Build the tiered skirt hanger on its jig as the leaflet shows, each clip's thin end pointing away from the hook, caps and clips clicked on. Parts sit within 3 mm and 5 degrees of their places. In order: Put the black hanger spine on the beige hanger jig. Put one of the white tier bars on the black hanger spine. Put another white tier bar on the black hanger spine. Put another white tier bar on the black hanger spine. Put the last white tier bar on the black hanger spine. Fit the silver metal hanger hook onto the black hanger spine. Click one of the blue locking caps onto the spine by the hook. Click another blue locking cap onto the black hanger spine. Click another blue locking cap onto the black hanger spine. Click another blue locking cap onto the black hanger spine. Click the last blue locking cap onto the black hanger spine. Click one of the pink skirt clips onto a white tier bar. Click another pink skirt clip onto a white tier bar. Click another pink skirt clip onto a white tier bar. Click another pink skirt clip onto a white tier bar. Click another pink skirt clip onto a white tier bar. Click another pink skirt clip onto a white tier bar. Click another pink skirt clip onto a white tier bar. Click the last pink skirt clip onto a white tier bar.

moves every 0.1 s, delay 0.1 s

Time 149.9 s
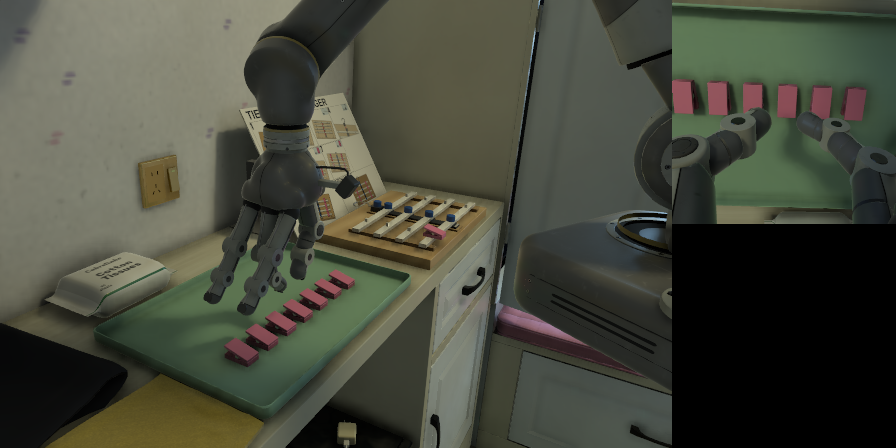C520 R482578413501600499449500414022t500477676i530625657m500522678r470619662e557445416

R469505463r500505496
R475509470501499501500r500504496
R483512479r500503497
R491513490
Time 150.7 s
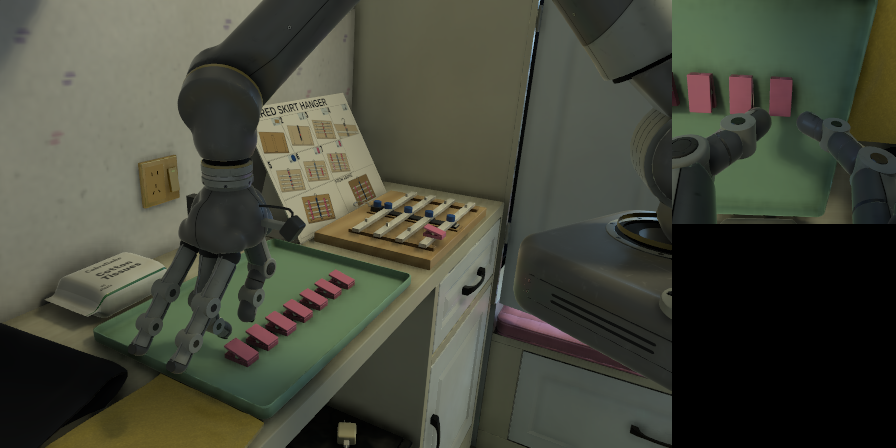C520 R470585399500600500449500414022t500477676i530625657m500522678r470624657e544452412

hold
R500510501t500505500m500494500e495503497
R500519501
R500518500t500505500
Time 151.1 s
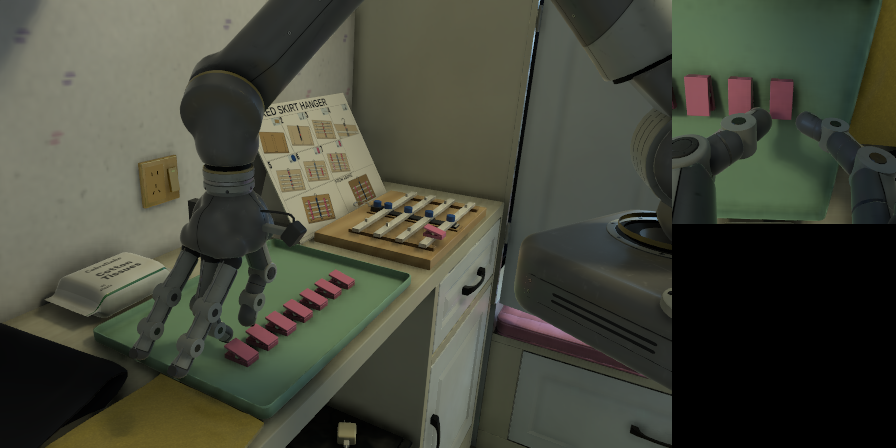C520 R470590399500600500449500414016t500479676i530625657m500518678r470625657e542454411

R500511500t500505500m500494500
R501504500t500505500m500494500
Rt500505500m500494500
Rt500505500m500494500
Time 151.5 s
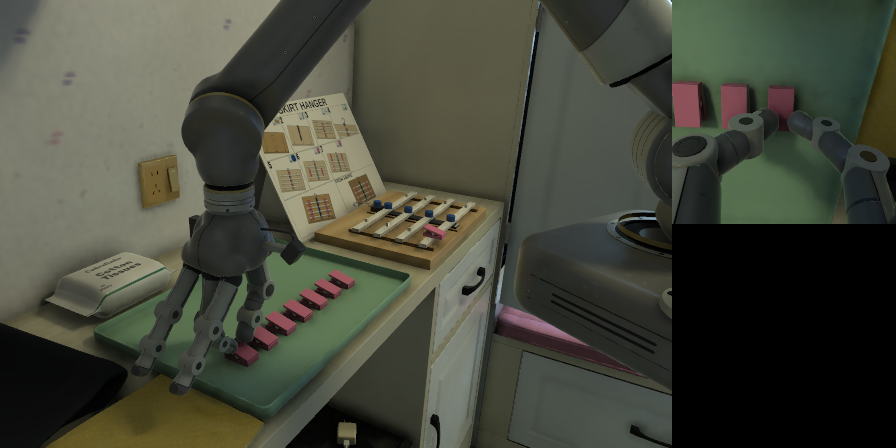C520 R470593399500600500449500414006t500484676i530625657m500512678r470625657e541455412

Rt500505500m500495500
Rt500502500m500499499
Rt500503498m500495497r500499501
R500498500t500505497i500496503m500490495r500494505
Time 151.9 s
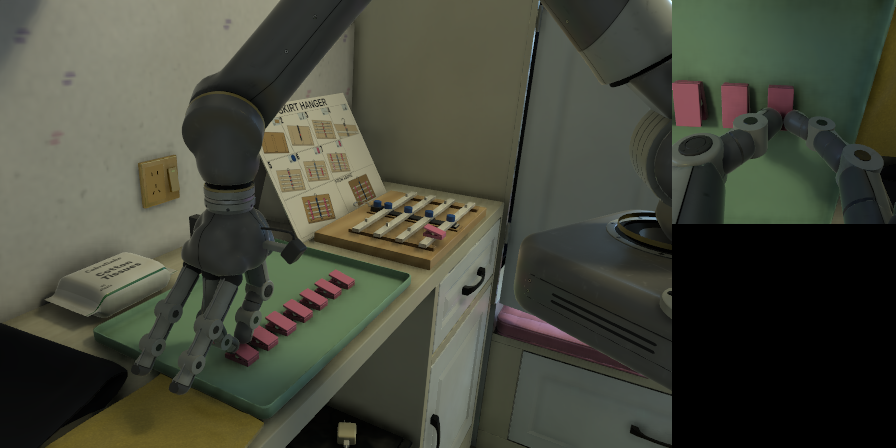C520 R470592399500600500449500414001t500486676i530625657m500510679r470624657e541455412

R500493500t500507496i500492507m500487494r500493506
R501483501i500492507r500492506
R503474504i500492506r500492506
R510468513i500492506r500492506
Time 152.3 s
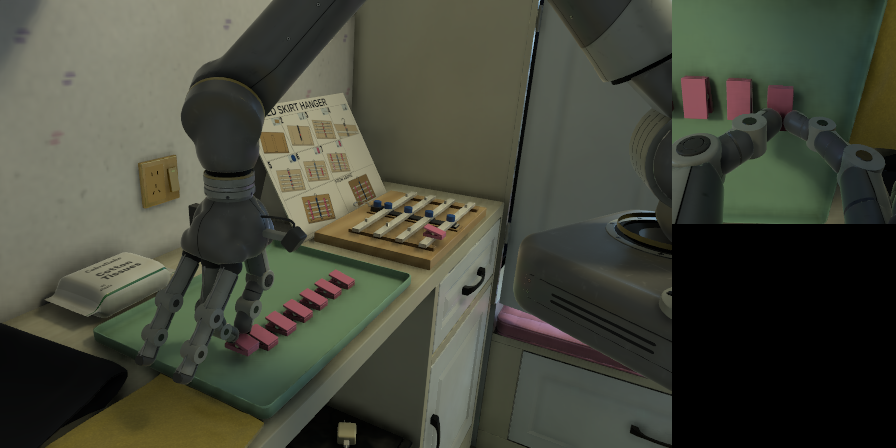C520 R471585400500600500449500414001t500486676i530616664m500510678r470616664e545452411

R519467524i500492505r500492505
R526475534i500492505r500492505
R530487539i500492505r500492505
R531496542i500492505r500492505
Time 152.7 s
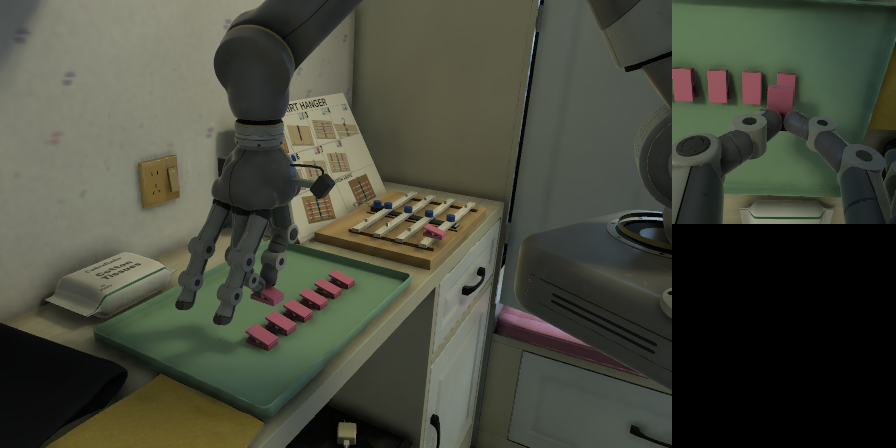C520 R481575413499600500449499414001t500486676i530607670m500510678r470607670e559443414

R531499542i500493504r500492505
R532500542r500492504
R533500541
R532500542i500497501
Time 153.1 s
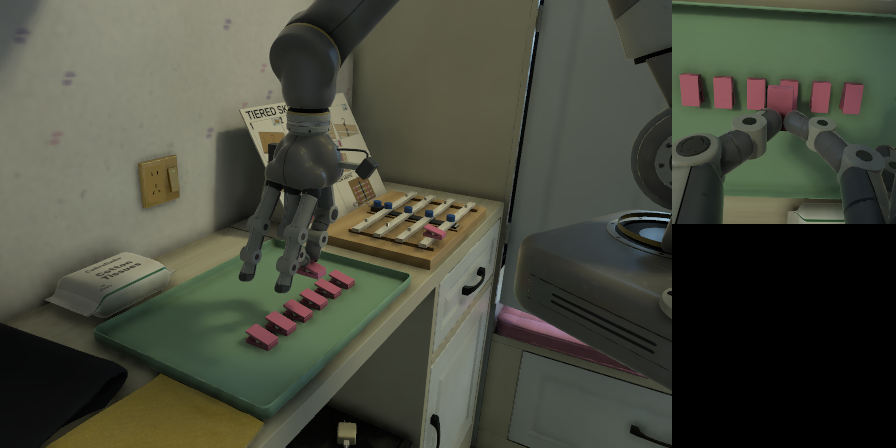C520 R496574432500600499449499414001t500486676i530600674m500510678r470597675e569440418

R532500542r500497501
R532500542
R532500542i500497501
R531499541
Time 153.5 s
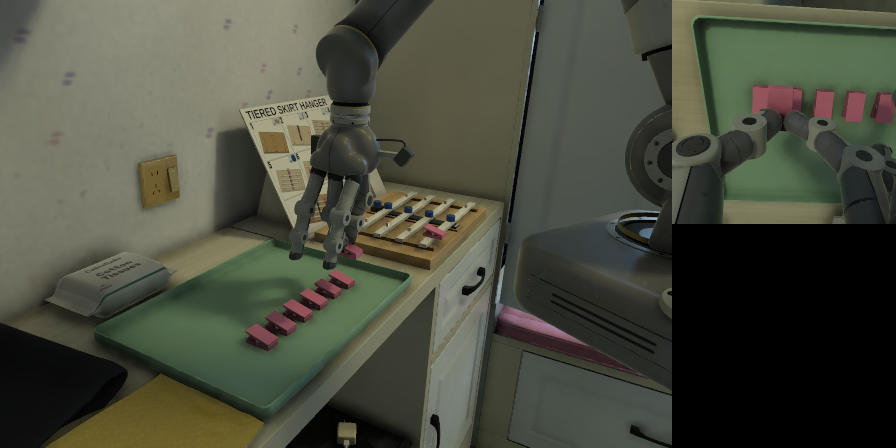C520 R510574451500600499449499414001t500486676i530597675m500510678r470594676e576438422

R532500541
R532500541
R532500542
R532500542
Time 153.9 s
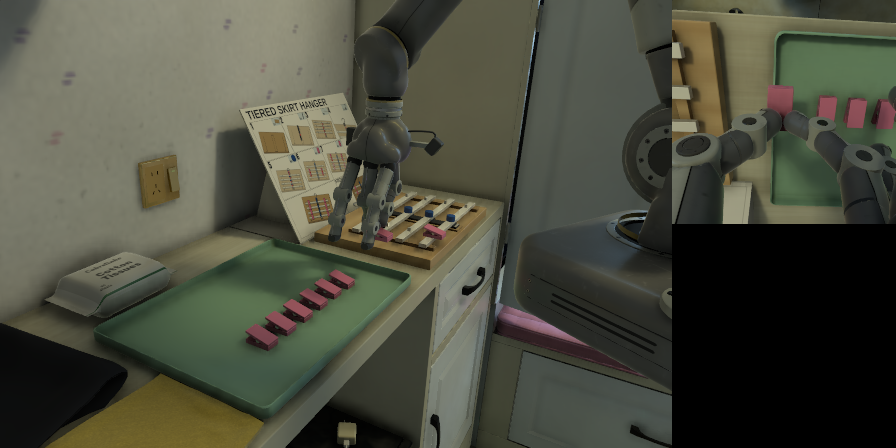C520 R522574468500600499449499414001t500486676i530595676m500510678r470594676e581438425

R532500541
R531500542
R531500542
R532500542
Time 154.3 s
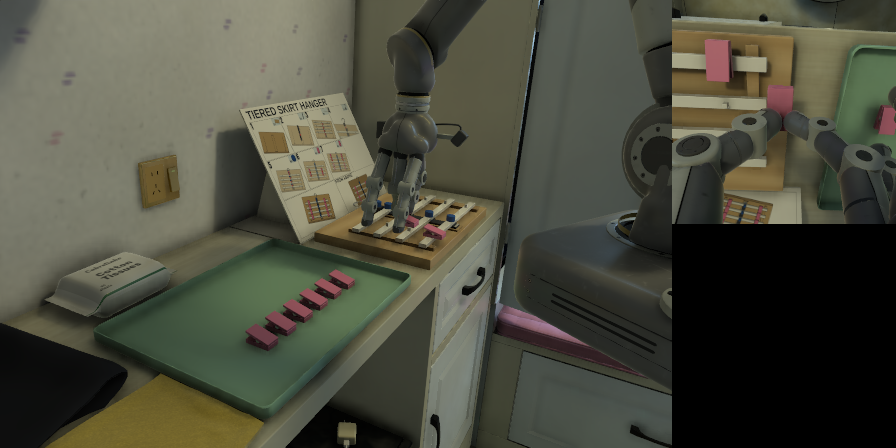C520 R538574489500600499449499414001t500486676i530595676m500510678r470594676e586440432

R532500541
R532500541
R532500542
R532500542
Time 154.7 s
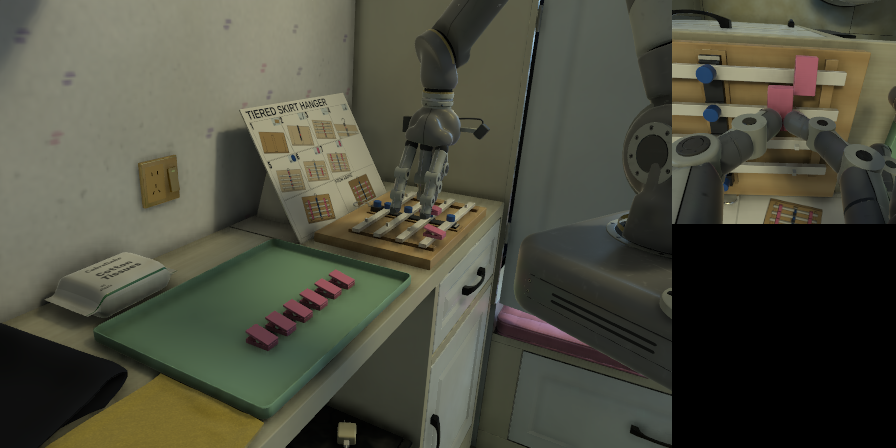C520 R553574507500600499449499414001t500486676i530595676m500510678r470594676e590443441

R531500542
R531500541e506511519
R532500541
R531502541
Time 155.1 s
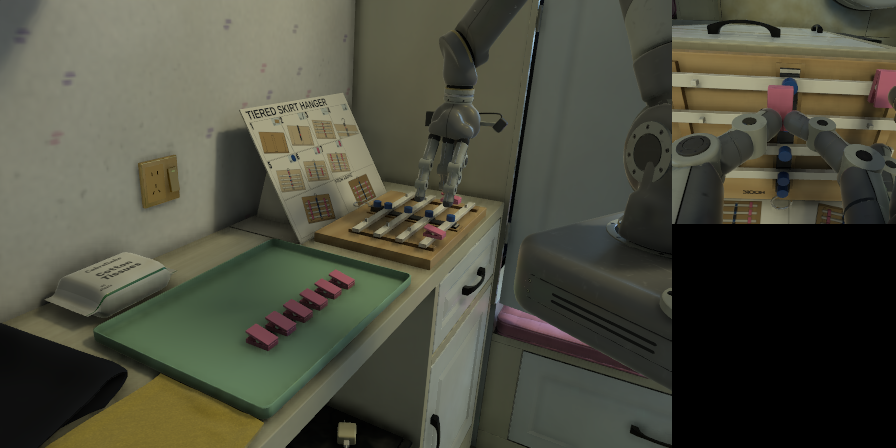C520 R567574526500600499449499414001t500486676i530595676m500510678r470594676e594448451

R531504540
R525508532
R517511522
R509512512
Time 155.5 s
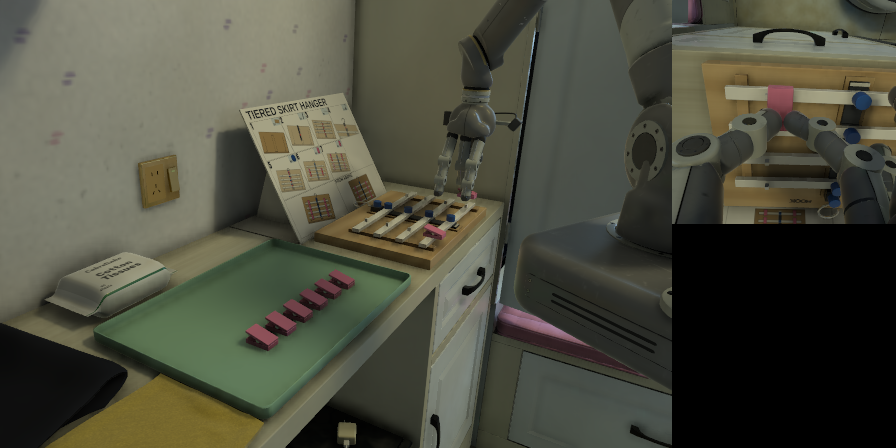C520 R578578540500600499449499414001t500486676i530595676m500510678r470594676e598456460

R503510504
R500506500
hold
R500500500501500500500
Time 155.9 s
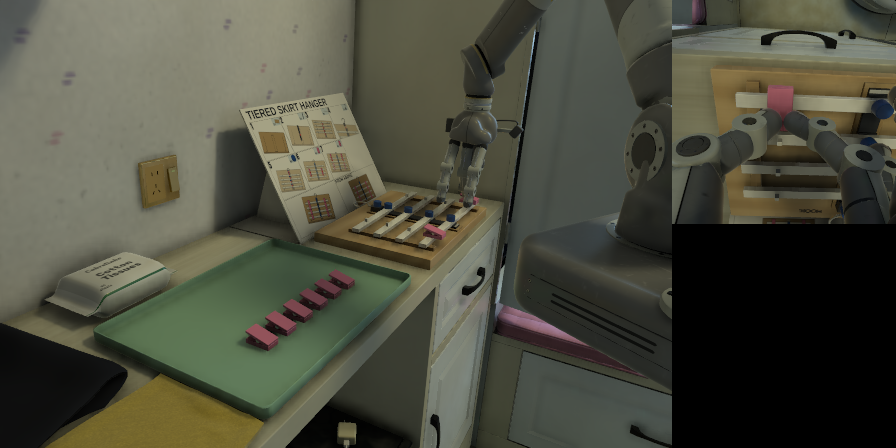C520 R579581542500600499449499414001t500486676i530595676m500510678r470594676e598457462

hold
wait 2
R499501499
R499502498499501500500
hold
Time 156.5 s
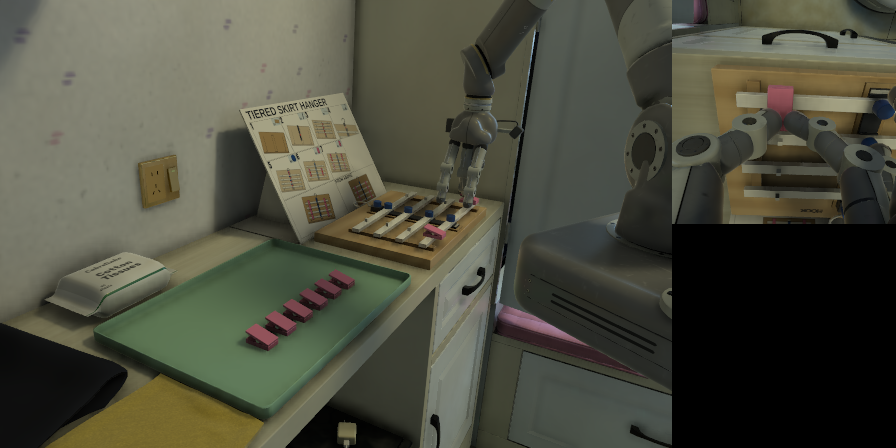C520 R579581542500600500449500414001t500486676i530595676m500510678r470594676e598457462

R500502500
R500502500
R500503500
R500503500
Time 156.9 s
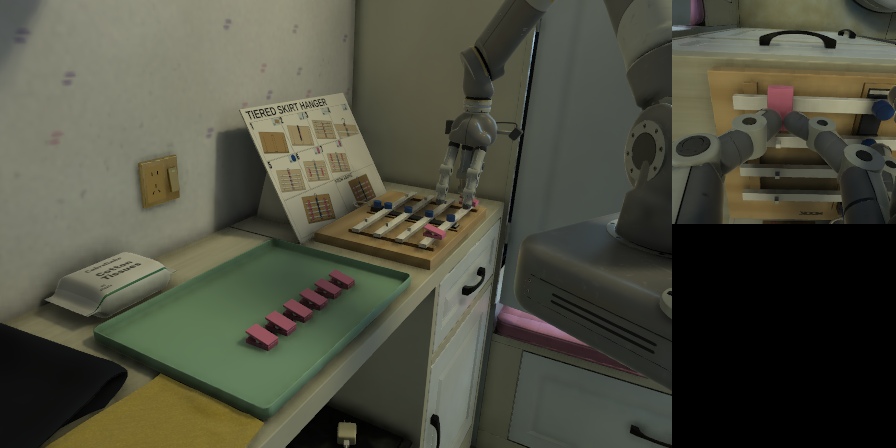C520 R579582541500600499448499414001t500486676i530595676m500510678r470594676e598458462

R500503500
hold
hold
hold
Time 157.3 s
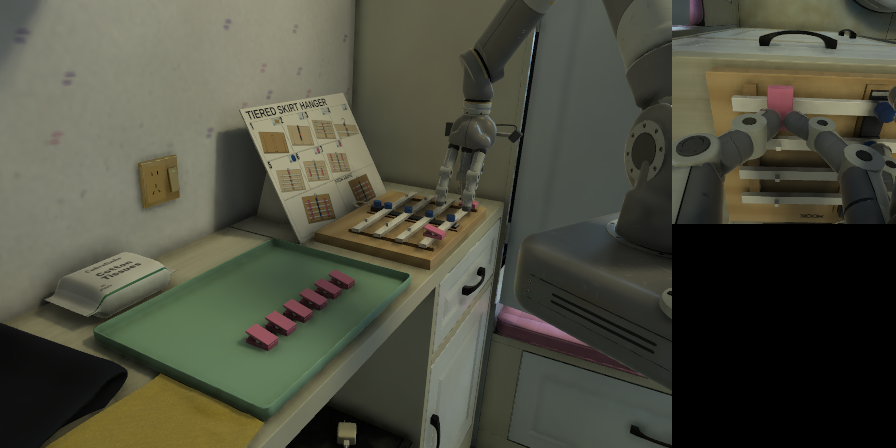C520 R579583541500600499448499414001t500486676i530595676m500510678r470594676e598458463

R500503500
R500507500
R500508500
R500509500
R500509500
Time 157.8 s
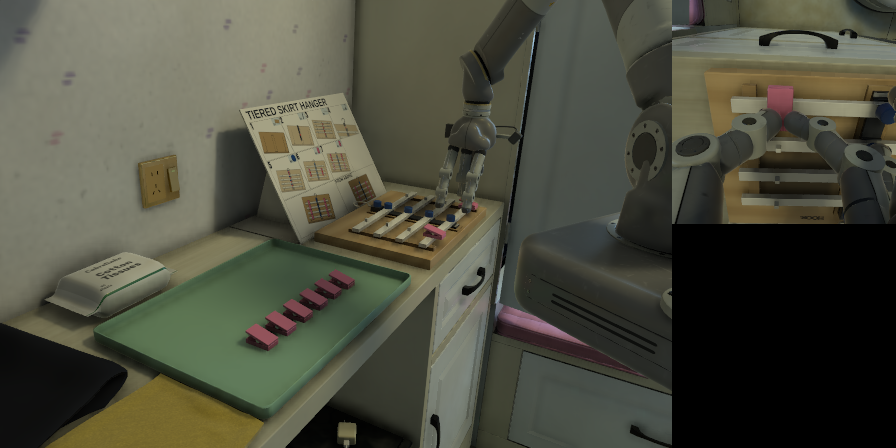C520 R578584541500600500448500414001t500486676i530595676m500510678r470594676e598459463

hold
hold
R500503500t500506498i500502499m500489496r500503499
R500499499t500500499i500514493m500498498r500514493
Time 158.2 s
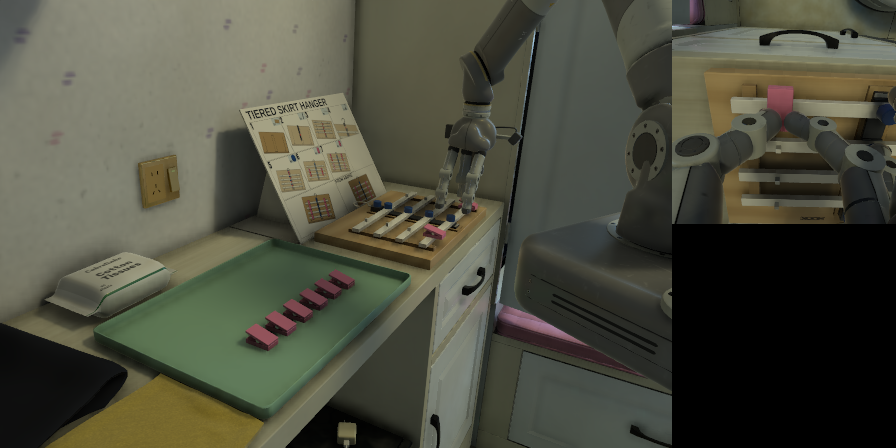C520 R579584541500600500448500414001t500486675i530595676m500510678r470595676e598458463

R500496499t500493500i500517491m500508500r500521488
R499494499t500491500i500521487m500512500r500516490
R496489495t500491501i500516489m500512501r500516489
R491486488i500513490r500513490
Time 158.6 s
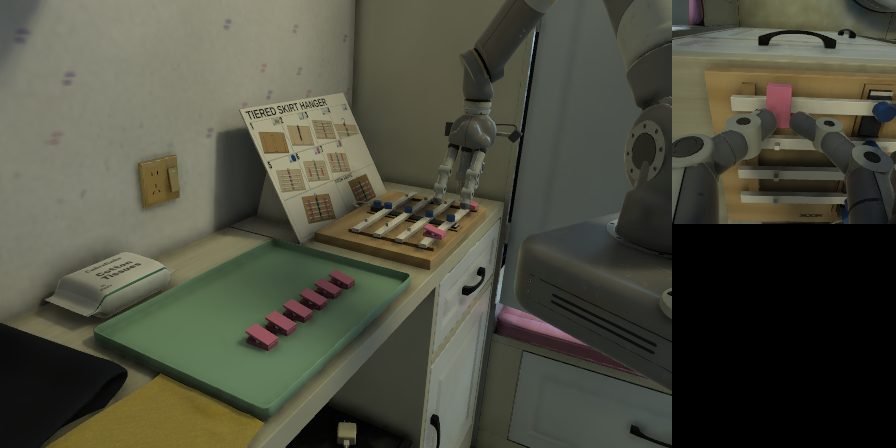C520 R578582541500600499448499414014t500480675i530614666m500517678r470613666e598458462

R481488476t500498500i500508493m500502500
R472494465
R469497460
R469499459i500503497
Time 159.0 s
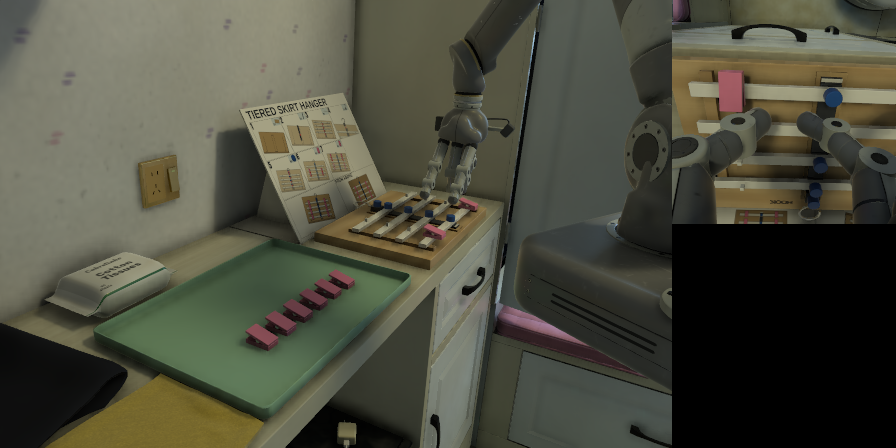C520 R567578526500600500448500414022t500477676i530622660m500521678r470624658e594450452

R469500460
R469500460
R469500460
R469500460
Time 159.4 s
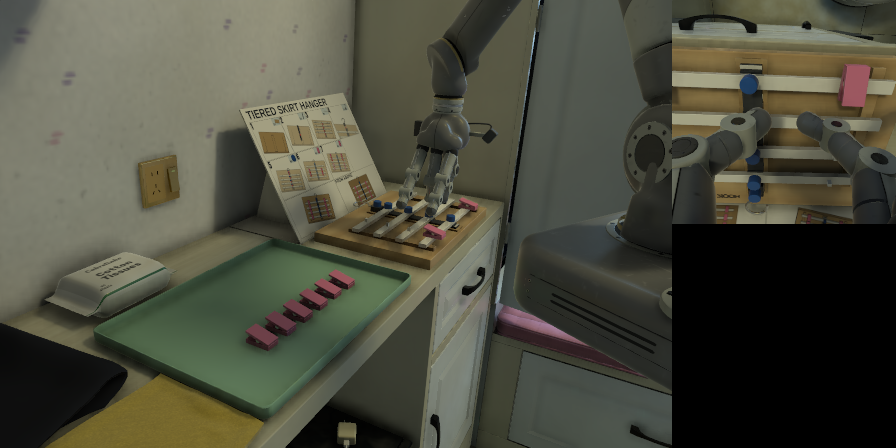C520 R555578510500600500448500414022t500477676i530622660m500521678r470624658e590445445

R469500460
R469500460
R469499460
R469500460
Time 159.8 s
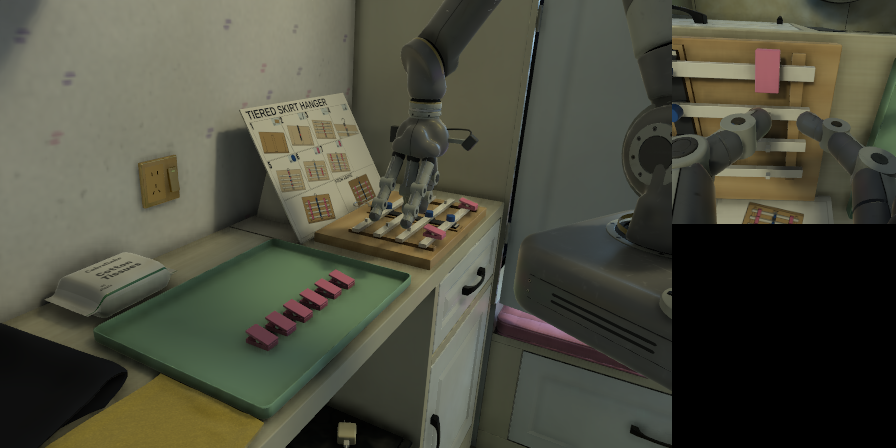C520 R541578492500600500448500414022t500477676i530622659m500521678r470624658e586442437

R469500461500499500500
R469500460
R469500460
R469500460
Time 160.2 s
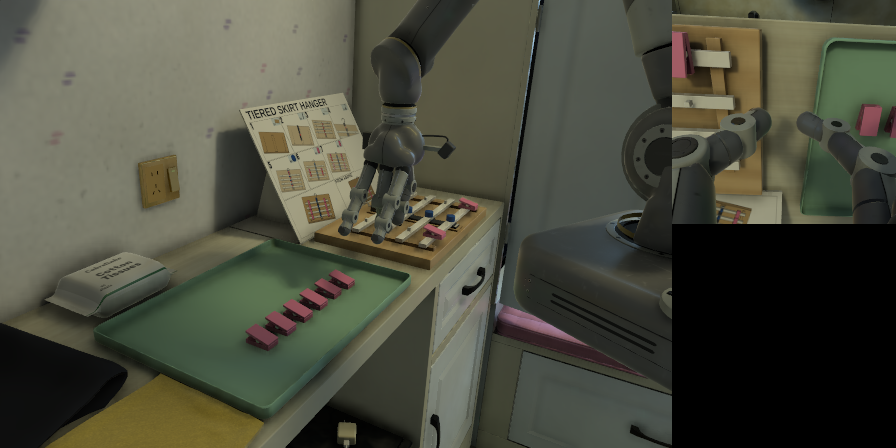C520 R525578472500600500449500414022t500477676i530622659m500521678r470624658e580439428

R469500460
R470500460
R470500460e485500488
R469500460
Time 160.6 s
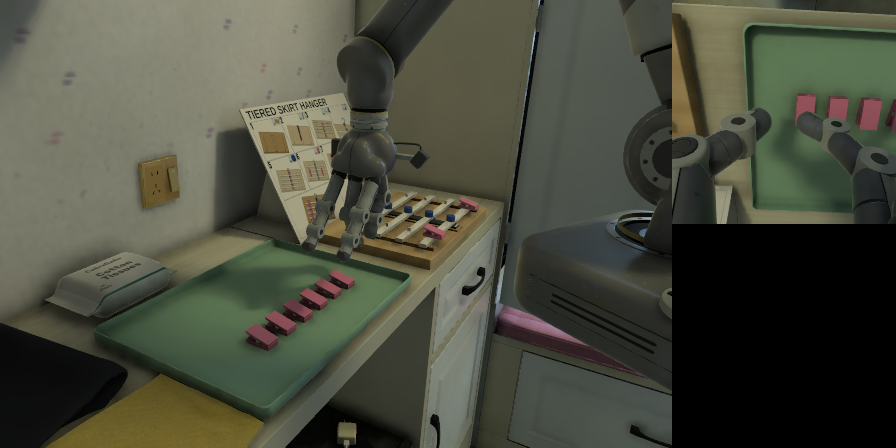C520 R511578454500600500449500414022t500477676i530622659m500521678r470624658e574439423

R469500460
R469500460
R469499460
R469500460
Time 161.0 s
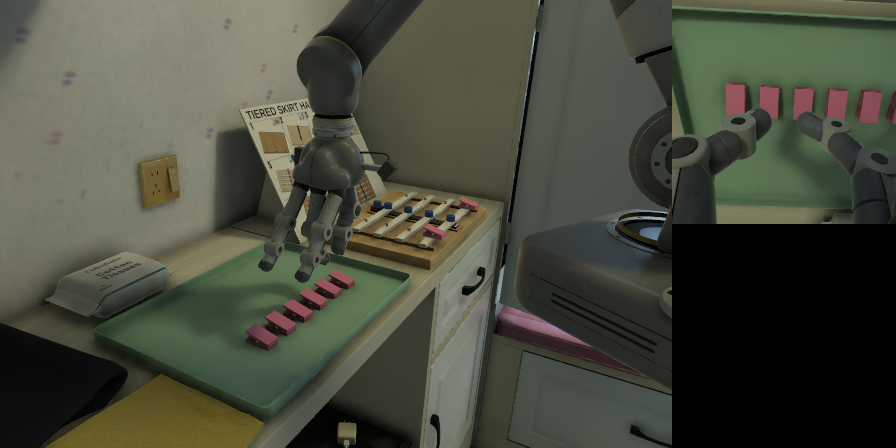C520 R497578436501600500449500414022t500477676i530622659m500521678r470624658e567441419

R469500461
R469500460
R469503460
R471506462
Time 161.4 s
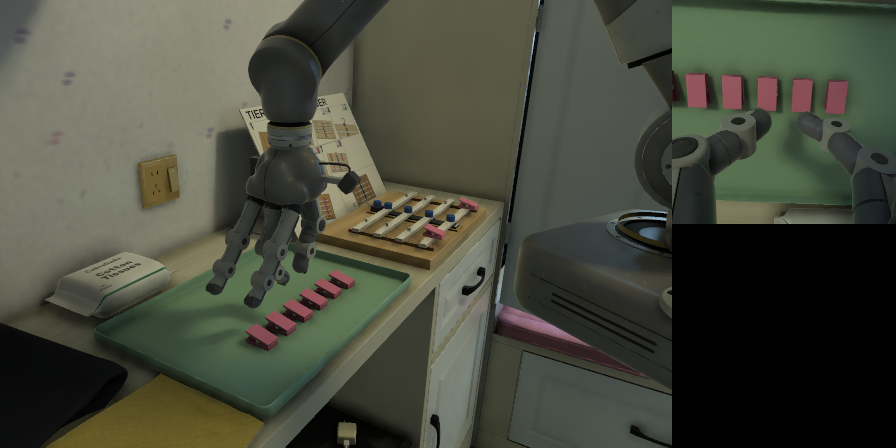C520 R485578420501600500449500414022t500477676i530622659m500521678r470624658e560443417

R478509471
R485512480
R493513490
R498511497
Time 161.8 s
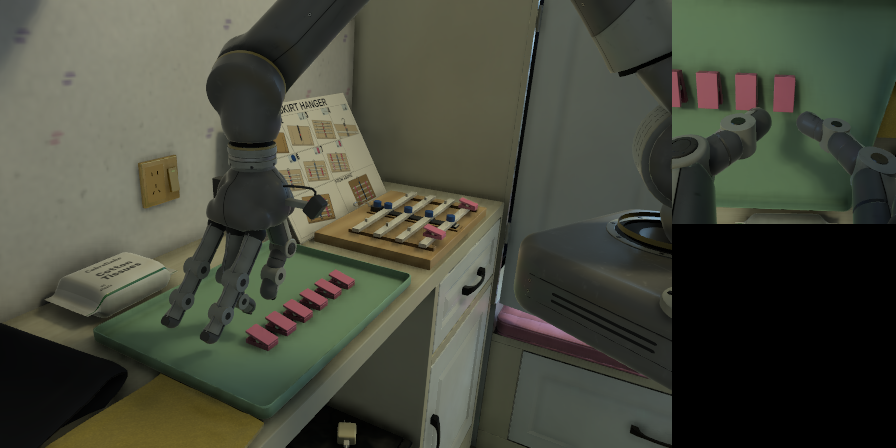C520 R476583408501600500449500414022t500477676i530622659m500521678r470624658e550448414

R500505501
hold
hold
R500500500
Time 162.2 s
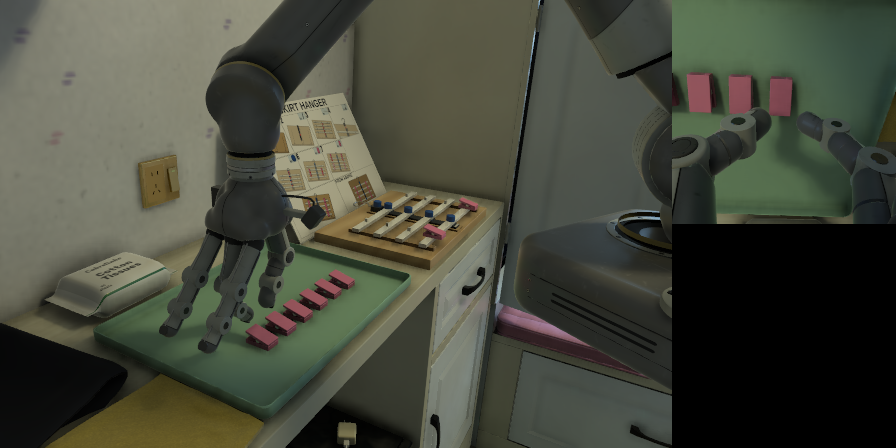C520 R476585408500600500449500414022t500477676i530622659m500521678r470624658e548449414

R500502500t500504500i500503497m500496500
R501511500m500495500
R501520501t500504500
R500518501t500504500i500503497m500495500
R500511500t500504500m500495500
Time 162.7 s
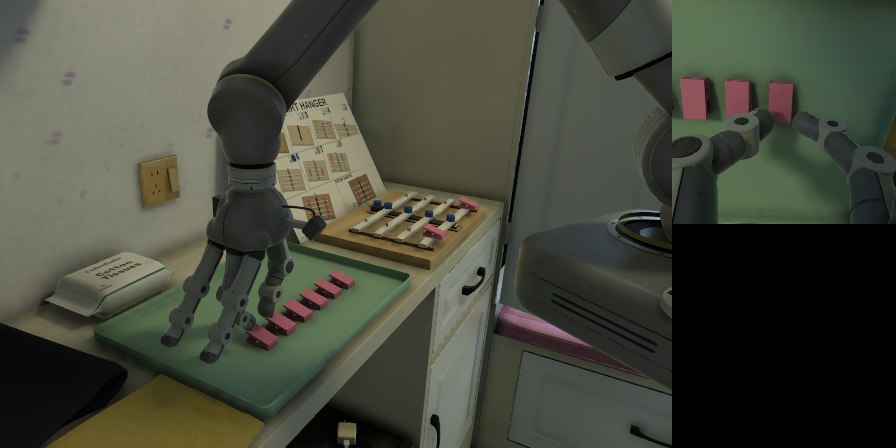C520 R476591408500600500449500414014t500480676i530621660m500517678r470624658e545452415

Rt500504500m500495500
R501501500t500504500m500495500
Rt500504500m500495500
Rt500504500m500495500
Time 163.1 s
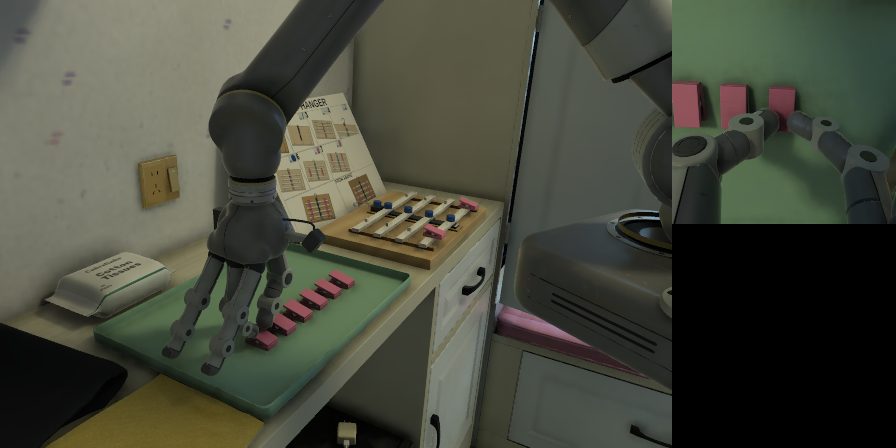C520 R476593408500600500449500414006t500484676i530621660m500513678r470624658e544453415

Rt500504500m500495499
R500500501t500499500m500498499
R500498501t500503498i500503497m500494497r500500499
R500494500t500505497i500499501m500490495r500496503
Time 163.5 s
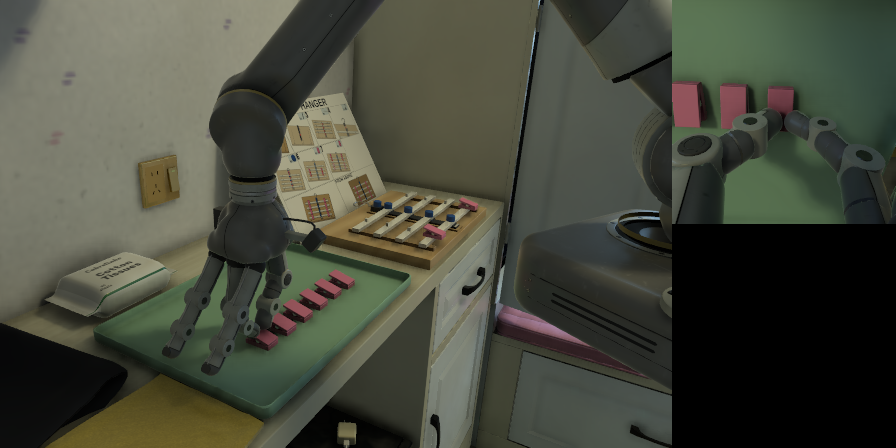C520 R476593408500600500449500414001t500486676i530621660m500510679r470624658e545453415

R501483500t500507497i500495504m500490495r500492507
R503473504t500504498i500493505m500493497r500493506
R510467515t500504499i500495504m500495498r500497502
R518467526i500496503m500494498
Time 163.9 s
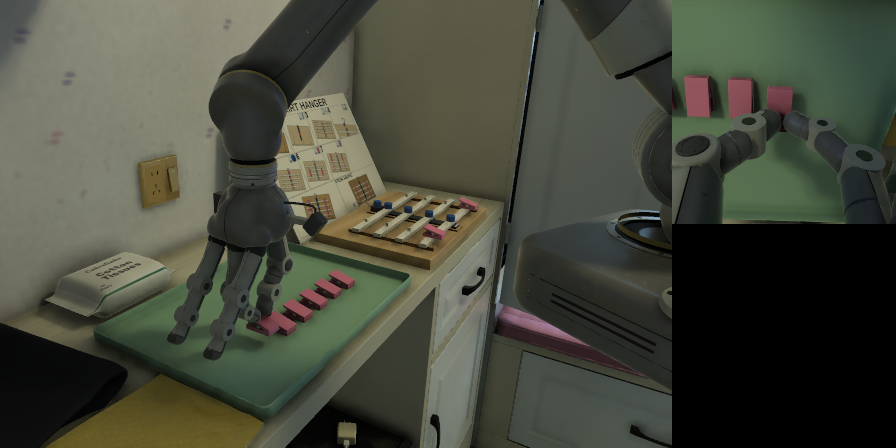C520 R476586409500600500449500414001t500485676i530616664m500510678r470615665e549449414

R525476535t500505498i500495503m500493497
R529487541t500506498i500497502m500492497r500501499
R531495544t500506497i500495503m500491496r500501499
R531499545t500507497i500493504m500489495r500501500
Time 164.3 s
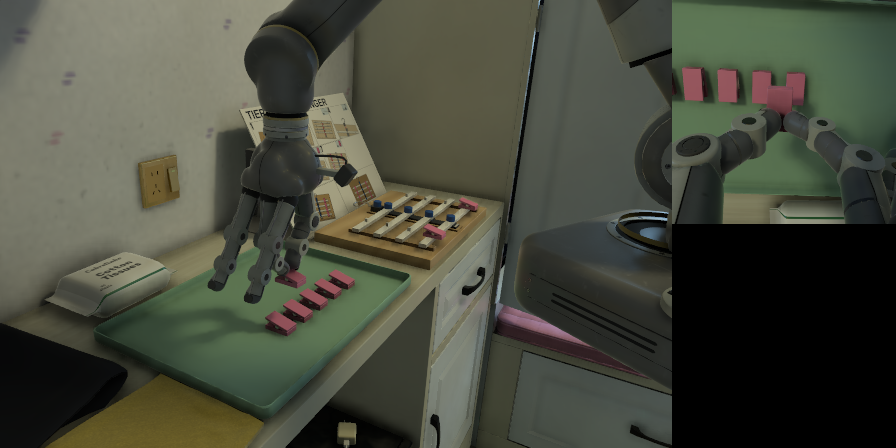C520 R488575426500600500449500414001t500485676i530610668m500510678r470608670e565441418

R531501544t500508497m500488495r500501499
R531500544i500493504r500501499
R531500544i500494503r500499501
R531500544i500494503r500495503
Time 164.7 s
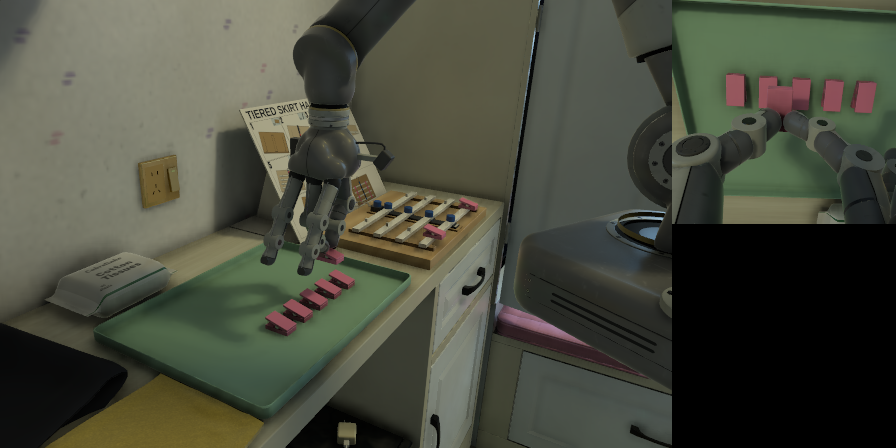C520 R500575444500600499449499414001t500485676i530603672m500510678r470608670e571440421

R531500544
R531500544i500496502r500499501
R531500544i500496501r500499501e509501508
R530500544
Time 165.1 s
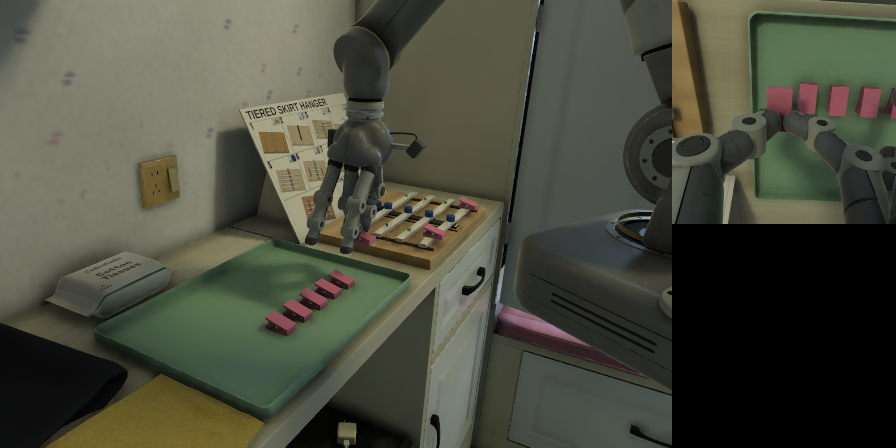C520 R516575466500600499449499414001t500485676i530597675m500510678r470605672e578439427

R530500544r500502499
R531500544
R531501544
R530503542
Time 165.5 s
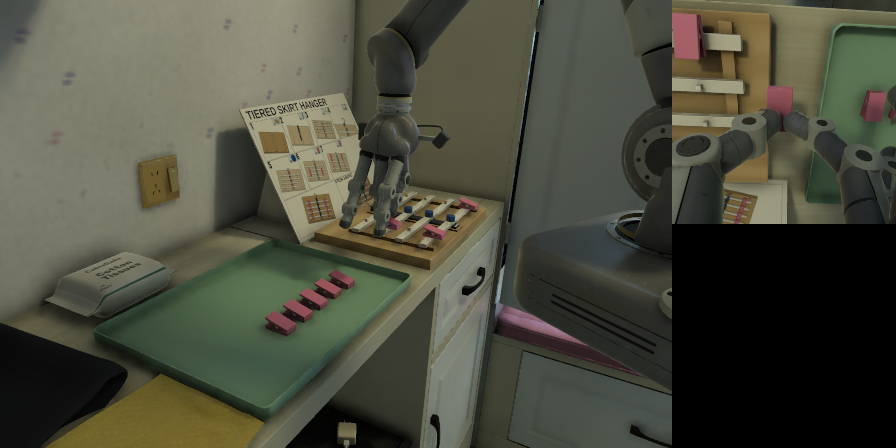C520 R528575483500600499449499414001t500485676i530594676m500510678r470605672e581440431

R525508535
R518511526
R510512515
R503511505t500506498m500492497
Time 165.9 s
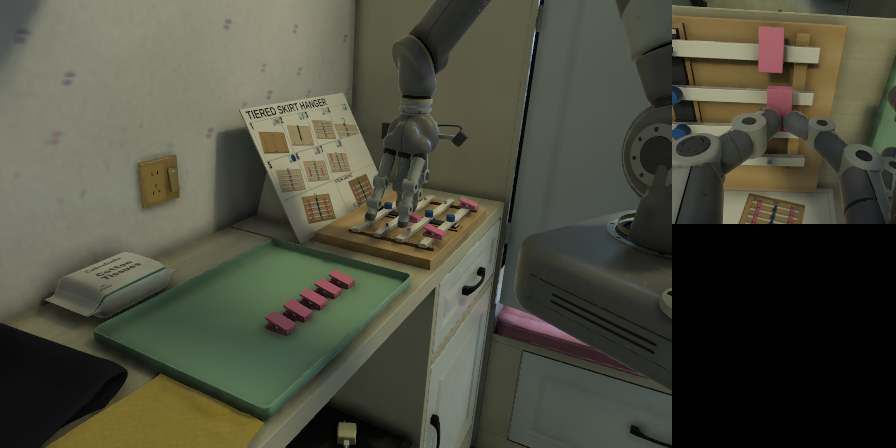C520 R539578499500600499449499414001t500485676i530594676m500510678r470606672e584444440

R500506500t500505498i500501500m500493497r500502498
Rt500504499i500506498m500495498r500505497
R500500500i500508496r500507495
Ri500508496
